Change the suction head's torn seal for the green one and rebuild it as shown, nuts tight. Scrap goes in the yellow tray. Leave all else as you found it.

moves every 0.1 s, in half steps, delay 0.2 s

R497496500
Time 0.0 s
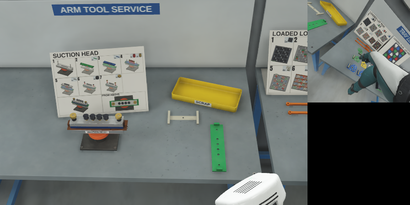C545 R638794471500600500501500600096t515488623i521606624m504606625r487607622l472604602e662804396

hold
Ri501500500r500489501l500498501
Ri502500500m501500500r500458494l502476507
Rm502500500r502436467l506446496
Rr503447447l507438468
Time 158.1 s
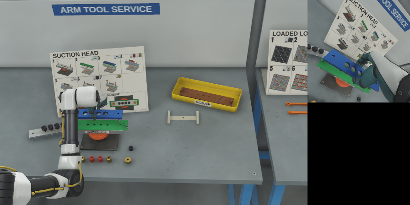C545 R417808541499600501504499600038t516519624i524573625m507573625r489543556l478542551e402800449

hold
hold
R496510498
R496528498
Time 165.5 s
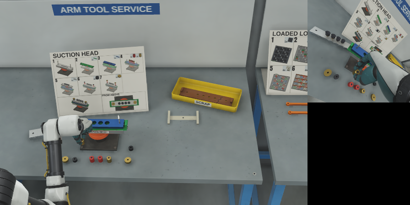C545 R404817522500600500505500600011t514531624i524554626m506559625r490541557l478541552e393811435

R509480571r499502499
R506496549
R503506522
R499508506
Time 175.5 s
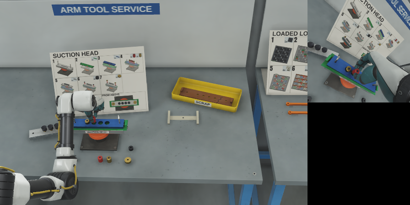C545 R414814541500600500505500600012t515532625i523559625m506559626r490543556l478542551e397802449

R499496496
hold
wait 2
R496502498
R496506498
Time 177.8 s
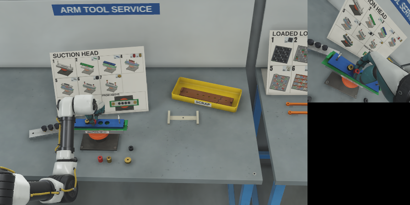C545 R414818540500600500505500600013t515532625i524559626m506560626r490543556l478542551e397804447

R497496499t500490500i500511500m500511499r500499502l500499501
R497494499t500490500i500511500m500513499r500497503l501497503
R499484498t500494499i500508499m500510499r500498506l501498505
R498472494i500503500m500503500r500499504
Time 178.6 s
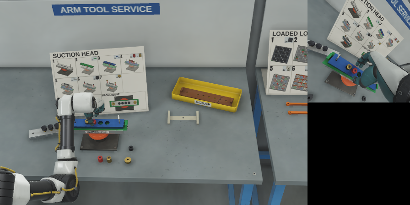C545 R414812537500600500505500600035t515522624i524572626m506572625r490540562l479539556e400803445

R520538400r500500502
R516558410r500500502
R511578430r500500502l501500501
R505586451
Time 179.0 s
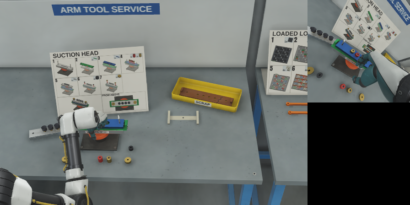C545 R419820517500600500504500600034t515523624i524571625m506572625r490540565l478539559e415806421

R501576473
R499556488
R499530498
hold
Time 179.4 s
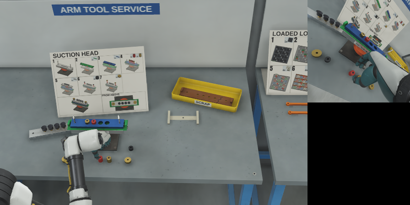C545 R420836510500600500504500600034t515523624i524571625m506572625r490540566l479539560e416808409

hold
hold
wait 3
R497498502
hold
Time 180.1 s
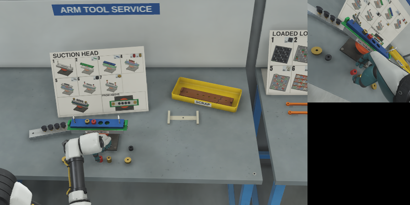C545 R420837510500600500504500600034t515523624i524571625m506572625r490540566l479539560e415809409

hold
hold
R498512501t500504500i500495500m500495500
R497526502
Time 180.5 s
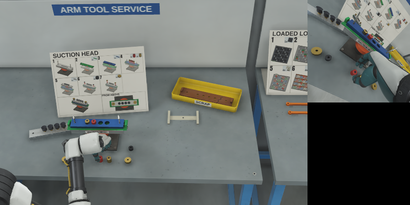C545 R420837511500600500504500600034t515523624i524571625m506572625r490540566l479539560e415809409

R496522501t500504500i500495500
Rt500504500i500494500m500495500
Rt500504500i500495500m500495500
Rt500504500i500494500
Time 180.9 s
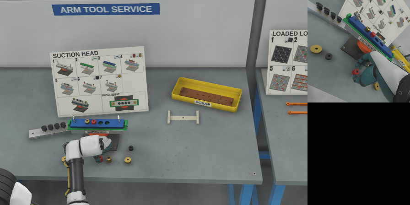C545 R420842511500600500504500600025t515526624i524566626m506567625r490540566l479539560e412810409

Rt500504500i500494500m500495500
Rt499504500i500494500m500495500
Rt499502500i500494500m500495500
Rt500503499i500498499m500499499
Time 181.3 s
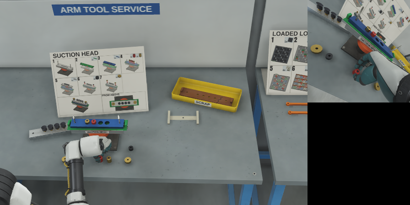C545 R420842511500600500504500600015t516530624i524559626m506561625r490540566l479539560e412810409

Rt501508497i499497498m500498498r500500499l500500499
Rt502514496i499496498m500496498r500500497l500500497
Rt502514496i499495498m500495498
Ri499494498m500494498r500500497
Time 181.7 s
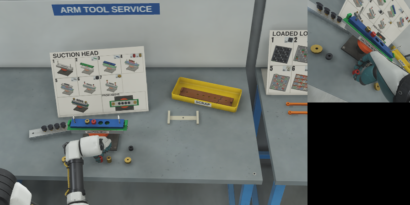C545 R420841511500600500504500600013t515531624i524557625m506560625r490540565l479539559e412810409

R497486499t501511497i498493498m500493497r500500497l501501498
R498472501l501501498
R499450503r500500497l501501498
R499432510r500500497l500500498
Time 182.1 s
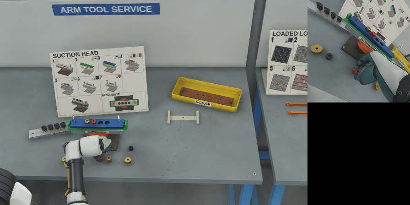C545 R420840511500600500504500600012t515532624i524557626m507561625r490540561l479540556e414810409

R500416524
R497412543r500501497l500500498
R499418563
R499432578
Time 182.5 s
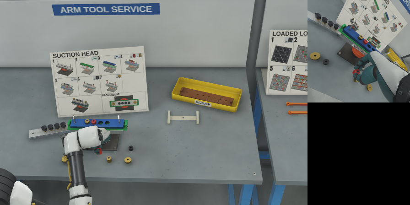C545 R420825514500600500504500600012t515532624i524557626m507560625r490540559l479540554e417806419

R500448589r499501499l500501499
R500464589
R499482570
R500496546r500502499l500501499
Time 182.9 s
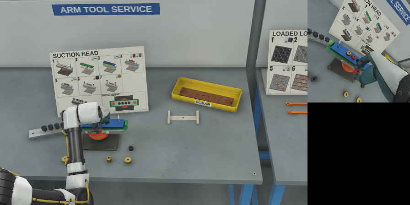C545 R420813532500600500504500600012t515532624i524557626m507560625r490541557l479541552e407802442

R499504520
R499506506
R499504498
hold
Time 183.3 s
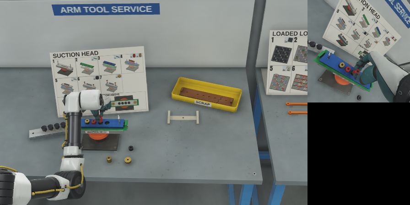C545 R420813541500600499504501600012t515532624i524557626m507560625r490543556l478542551e404800448

hold
hold
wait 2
R498496497
R499496496
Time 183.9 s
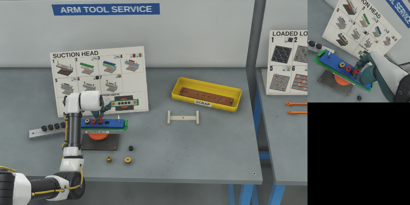C545 R421813541500600500504500600012t515532624i524557626m507560625r490543556l478542551e404800447

R499496496
hold
hold
R496498501
R494502502
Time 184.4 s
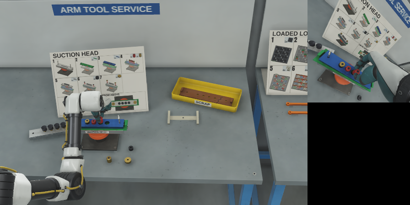C545 R421813540500600500505500600012t515532624i523557626m507560625r490543556l478542551e404800447

R496504501
R496504498
R498504497
R498504497t502512496
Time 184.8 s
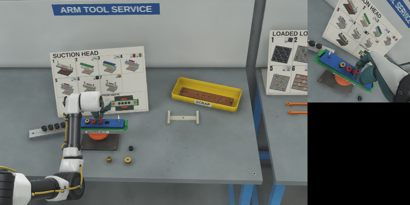C545 R420815541500600500505500600012t515532624i524557626m507560625r490543556l478542551e403801447

R499504498
R497504499
hold
hold
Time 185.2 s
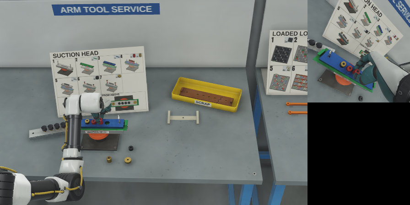C545 R420816541500600500504500600012t516532624i524557626m507560625r490543556l478542551e403801447

hold
R498502497
R498506497
R499504498
R497500499
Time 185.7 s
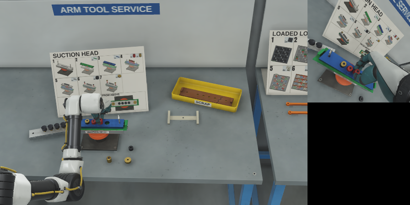C545 R420818540500600500505500600012t516532624i524557626m507560625r490543556l478542551e403802446

hold
hold
Rt501509498i499495498m499495498
R498498497t500503499i500498499m500498499
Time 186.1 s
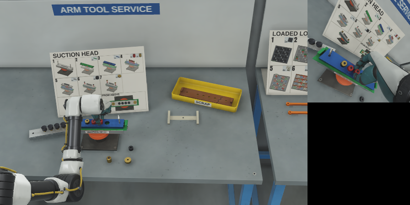C545 R420818541500600500504500600012t516532624i524557626m507560625r490543556l478542551e403802446

Rt500499500i500501500m500501500
Rt500497500i500504500m501504500
R497496499t500495500i500506500m500506500
R497494499t500489500i500516500m500511500r500498504l501498502
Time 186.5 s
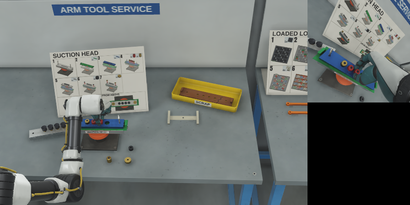C545 R420818540500600500505500600014t516530624i524558626m506561625r490543556l478542551e403802446

R499482498t500493500i500512500m500508500r500499504l500499502
R498472494i500507500r500498507l501498506
R504468478m500501500r500500504l500499503
R512474456
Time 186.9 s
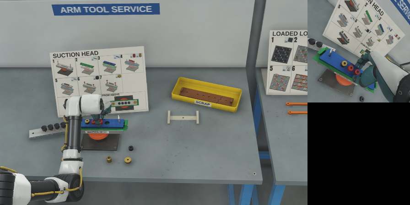C545 R420817540500600500505500600035t516522624i524572626m507571625r490542559l478541553e403801446

R521492428r500500502l500499503
R525514408l501499503
R524538407r500500502
R521558413t499501500r500500502l500500502
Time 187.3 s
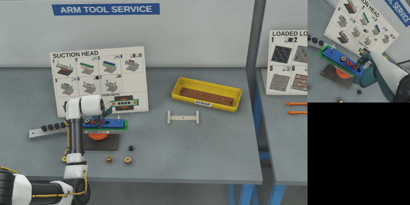C545 R424814530501600500505500600035t516522624i524571626m507571625r490541563l478539557e415803432

R515574430
R511582444r500499501
R505572468r500499501
R502554484
